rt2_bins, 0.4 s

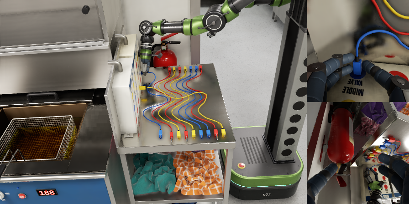R 345 -209 142, 62 29 -73, -42 91 0, 71, tips 0 -45 145, 12 44 147, -12 44 147. L 701 30 50, 13 -19 -97, 13 98 -17, 14, tips 0 15 145, 12 -15 146, -12 -16 146. Base. Camera 580 1411 878, 6 -80 -60, -100 0 -9

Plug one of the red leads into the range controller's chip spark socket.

0 128 128 128 128 128 128 110 128 128 128 128 128 128 128 128 128 124 127 141 129 128 124 215 128 128 127 128 128 128 128 128 128 128 128 128
